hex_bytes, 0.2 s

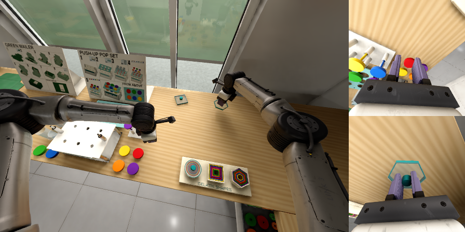R 292 553 457, 0 100 0, 72 0 69, 21. L -104 504 211, 0 100 0, 17 0 -99, 29. Base. Camera 627, 0 84 54, 100 0 0

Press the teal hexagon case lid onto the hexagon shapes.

7FB7FE7667EF8067FFCAF7C97567FF7FC7FF7B9B1E800800800
